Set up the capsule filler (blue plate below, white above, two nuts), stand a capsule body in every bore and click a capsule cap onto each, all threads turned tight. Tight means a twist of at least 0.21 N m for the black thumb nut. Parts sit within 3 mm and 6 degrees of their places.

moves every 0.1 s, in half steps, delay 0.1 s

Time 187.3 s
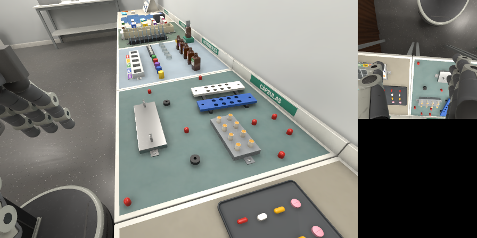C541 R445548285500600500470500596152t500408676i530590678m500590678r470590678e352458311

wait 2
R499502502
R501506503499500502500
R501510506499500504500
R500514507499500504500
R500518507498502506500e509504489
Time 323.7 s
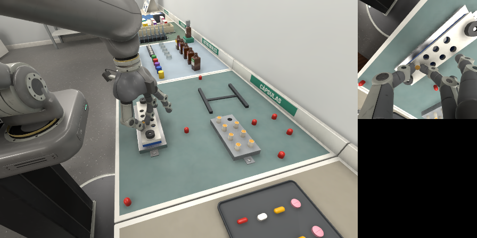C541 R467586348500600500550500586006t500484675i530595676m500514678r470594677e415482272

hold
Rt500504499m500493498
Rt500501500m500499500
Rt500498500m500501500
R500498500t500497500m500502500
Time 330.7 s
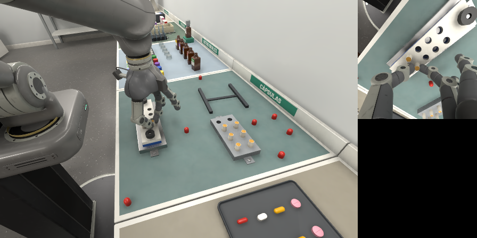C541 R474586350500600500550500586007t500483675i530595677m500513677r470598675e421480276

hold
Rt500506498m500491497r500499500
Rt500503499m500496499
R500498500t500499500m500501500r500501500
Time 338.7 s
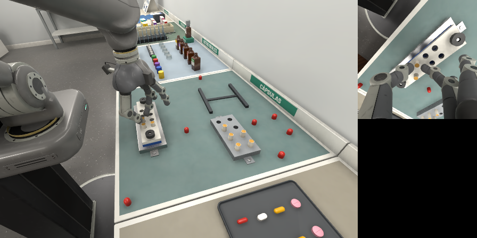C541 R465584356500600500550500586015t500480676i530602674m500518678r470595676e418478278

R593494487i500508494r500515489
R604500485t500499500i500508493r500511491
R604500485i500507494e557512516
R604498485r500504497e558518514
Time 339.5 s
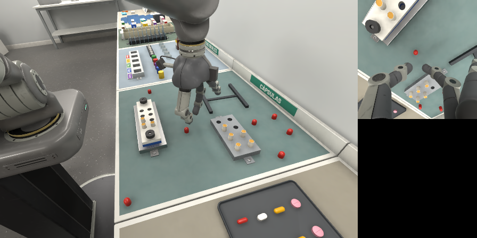C541 R508581349499600500550500586022t500476676i530623659m500521678r470624657e440482285

R595506487e554530519
R568522492i500502498
R535540497
R513540499
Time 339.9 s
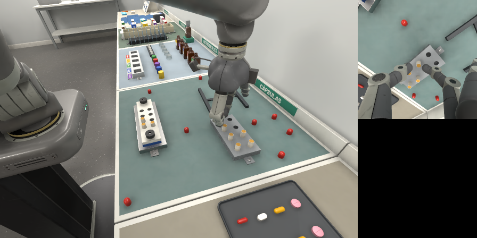C541 R528583347499600500551501586022t500476676i530623659m500521678r470624657e452489289

R503530499
R498516499
Ri500503497
hold
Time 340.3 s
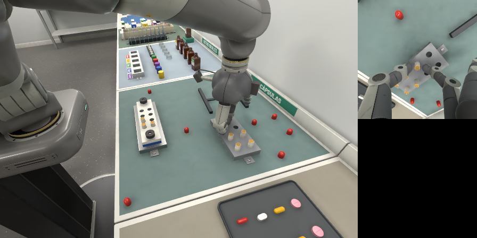C541 R529590346500600500550500586022t500476676i530623659m500521678r470624657e455492289

hold
R500502500t500504500i500502498m500496500
Rt500505500m500495500
R502502501t500505500m500495500
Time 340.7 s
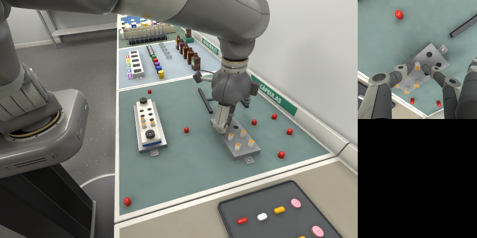C541 R529590346500600500550500586021t500477676i530622659m500521678r470624657e455492289

Rt500505500m500495500
R500500500t500505500m500495500
Rt500505500m500495500
Rt500501499m500497498
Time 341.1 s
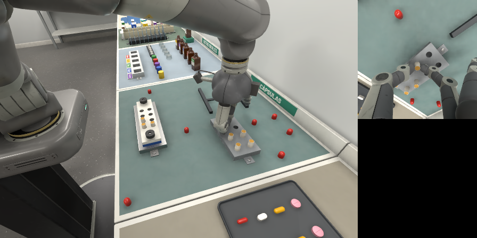C541 R529590346500600500550500586009t500483676i530622660m500515679r470624657e455492289

R500496500t500504498i500501499m500492496r500497503
R500476500t500507497i500496503m500487494r500494505
R494452501t500508497i500493506m500487495r500492506e484482502
R475438505t500508497i500492506m500487495r500492506
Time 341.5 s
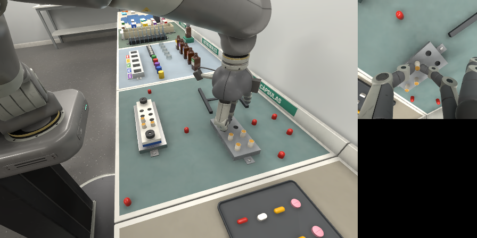C541 R529586346500600500550500586007t500483676i530617663m500514678r470620660e454491289

R451440508i500494504r500492506
R422462516r500492505
R400488520i500494504r500492505e440470482
R393500520t500508497i500493504r500492505
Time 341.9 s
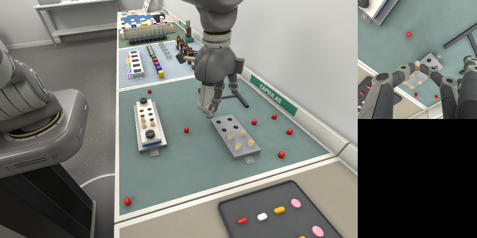C541 R516576349501600500550500586007t500483676i530610669m500514678r470610667e444482289

R394500518r500493504
R393500520i500496502r500493504e443480484
R395502521i500496502r500493504e446488481
R393502520i500496502e447492482
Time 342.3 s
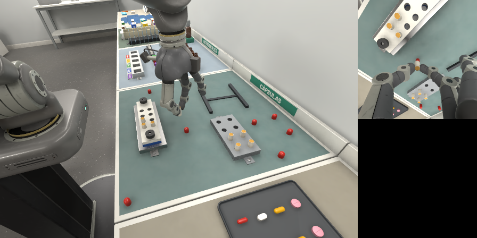C541 R492576354501600499550500586007t500484676i530603673m500514678r470602672e430477285

R397502521i500496502r500495503
R425514515i500496502r500495503
R456528509
R479520506
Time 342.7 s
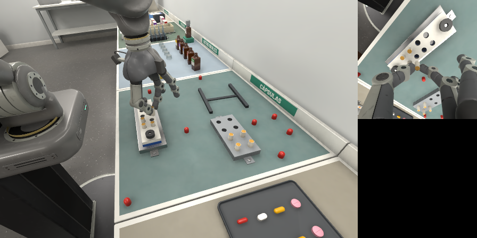C541 R473579357501600499551500586007t500484676i530598675m500514678r470596676e420475281

R493506503
hold
hold
R503502499
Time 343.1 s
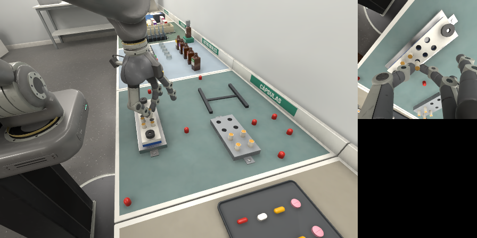C541 R471580358500600500550500586007t500484676i530597676m500514678r470594677e420475281

R504508501
R504514501
R501520498
R498518499
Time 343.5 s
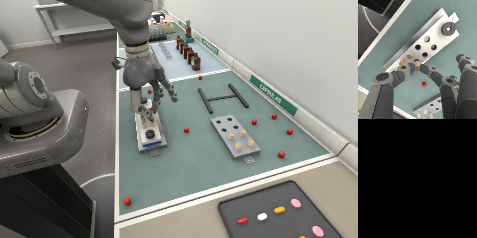C541 R472582358500600500551500586007t500484676i530597676m500514678r470594677e422476282

R499514502
R500510500
R500508500
R500504500
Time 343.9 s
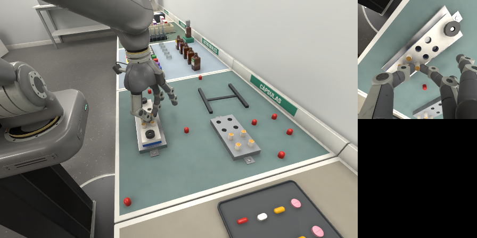C541 R472586358500600500550500586007t500484676i530597676m500514678r470594677e423476282

hold
R500500500
hold
Rt500506498i500499500m500491497
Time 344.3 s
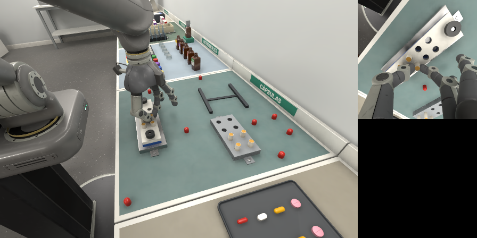C541 R472586358500600500551500586007t500484676i530597676m500514678r470594677e424476282

Rt500502499m500497499
Rt500499500i500501500m500501500
Rt500498500i500501500m500502500
R500498500t500496500m500503500
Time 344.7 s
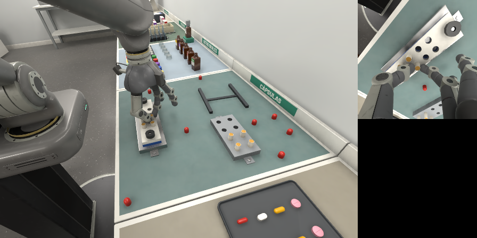C541 R472586358500600500550500586009t500483676i530597676m500515678r470594677e424476282

R500494500t500495500m500504500
R503488499t500495500i500513492m500505500r500515492
R514476497i500520487r500522487
R529470493i500520487r500523486
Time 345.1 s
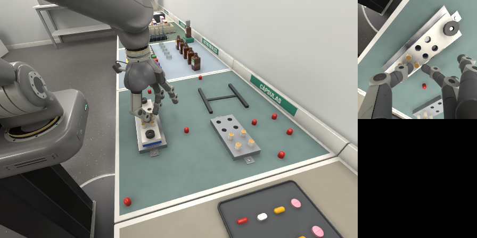C541 R473584358500600500550500586019t500478676i530603672m500520678r470602673e423476282

R558480486i500515489r500516489
R585494477i500509493r500510492
R599500474i500506495e548514508
R598500476r500503497
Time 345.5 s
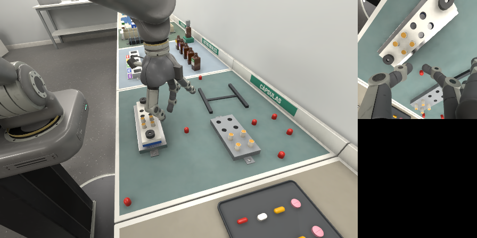C541 R487581354500600500550500586021t500477676i530622659m500521678r470622660e426476283

R596500475r500504497
R596500475i500501499r500504496
R599500474r500503497e552526508
R598500476r500501499e552530508
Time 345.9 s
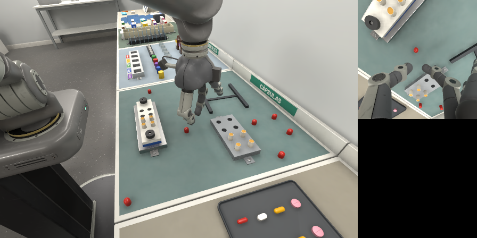C541 R506581349499600500550500586021t500477676i530624657m500521678r470624658e437480286

R596500475e552530513
R596500475
R596502475
R589508478
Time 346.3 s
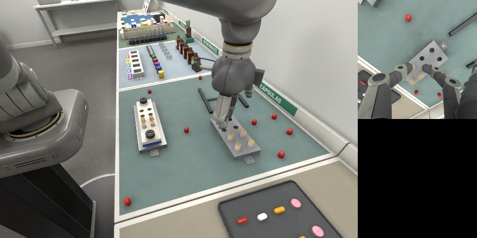C541 R531581342499600500550500586022t500477676i530625657m500521678r470625657e450487288

R559524487
R526540493e524530497
R508538498
R500528500
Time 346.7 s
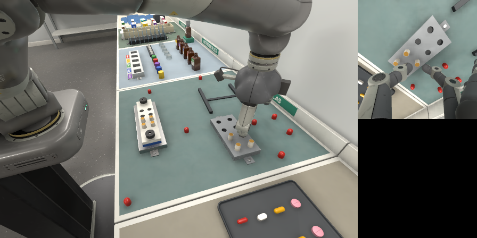C541 R542587339499600500551500586022t500477676i530625657m500521678r470625657e459494291

R499514502
hold
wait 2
R500502500t500505500m500495500
hold
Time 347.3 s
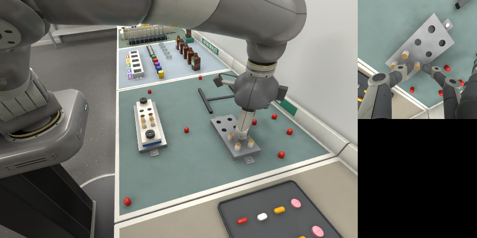C541 R542590340500600500550500586022t500477676i530625657m500521678r470625657e460496291

R498502499t500505500m500495500
Rt500505500m500494500
Rt500505500m500495500
Rt500505500m500494500
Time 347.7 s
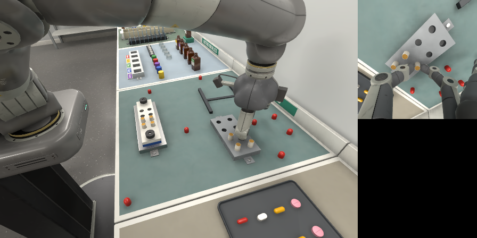C541 R542590339500600500550500586011t500482676i530625657m500516678r470625657e460496290

Rt500502499i500499501m500495498r500499501
R500496500t500505497i500494505m500490495r500494505
R500476500t500508496i500493506m500486493r500493506
R496452502i500492506r500492506
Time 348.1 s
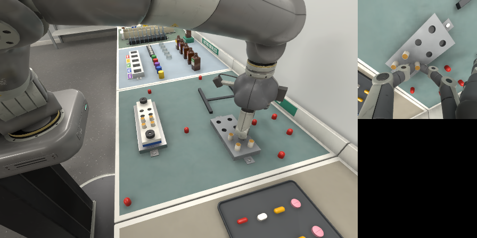C541 R542590339500600500550500586008t500483676i530623658m500514679r470623658e460496290

R476438508t500509497i500492506m500487495r500492506
R454440515i500492506r500492506e460462495
R426462521i500492505r500492505e450464486
R406488526t500508497i500492505r500492505e445464482
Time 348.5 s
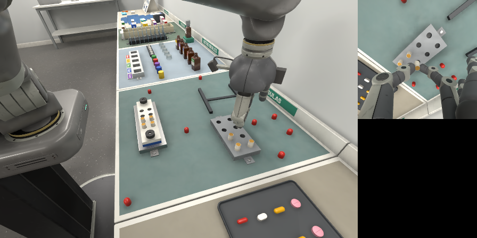C541 R538579341501600500550500586007t500484675i530615665m500514678r470615665e454489291

R397498532i500492505m500486494r500492505e443466484
R397500532i500492505r500492505
R396502529i500492505r500492505
R396500529e446476488
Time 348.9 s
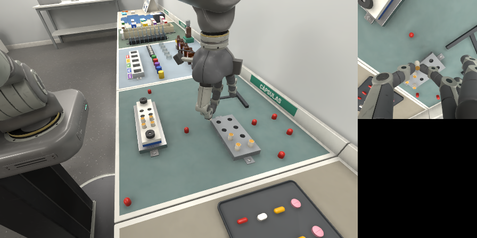C541 R517576347501600500550500586007t500484676i530605671m500514678r470605671e440480288

R395500531
R397500532
R398500531
R396500529e458494484
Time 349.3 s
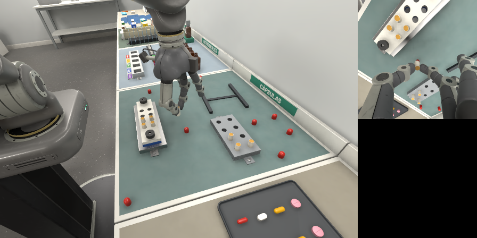C541 R491576355501600499550500586007t500484676i530598675m500514678r470598675e428475286

R398500531
R403502529
R427516523
R457526514
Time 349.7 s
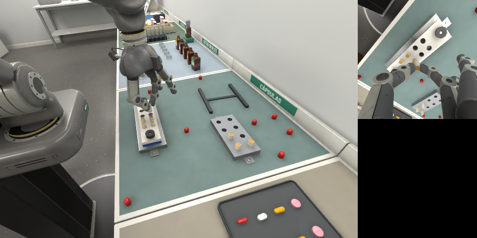C541 R469577361501600499550500586007t500484676i530598675m500514678r470598675e418473283

R483518508
R494506501
hold
R502500501502500501500
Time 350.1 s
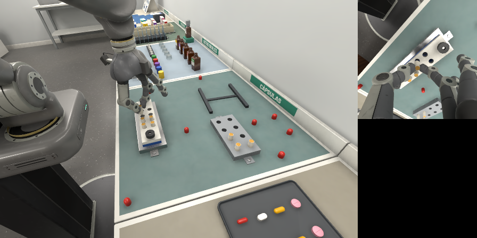C541 R463580363500600500551500586007t500484676i530598675m500514678r470598675e419473283

R502500501
R503502499
R504506501
R503514502
